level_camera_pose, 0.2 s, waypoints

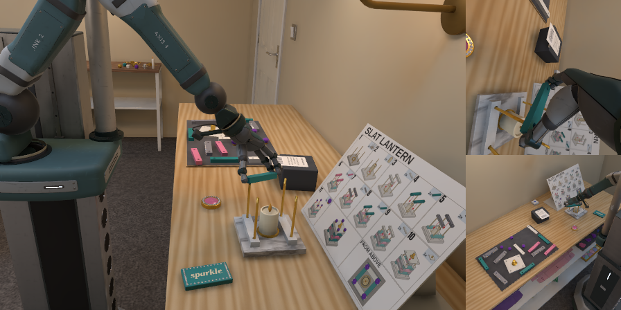R 91 410 836, 34 82 -47, 64 16 75, 96, tips 15 -20 118, 22 114 120, 4 112 122. Base. Camera 545, 2 39 92, 100 -5 0
R523602459534582453564516575096t500500500i500500500m500500500 B500500500

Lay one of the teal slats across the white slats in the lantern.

R524601458530585457573509568096t501502501i500493503m500498500
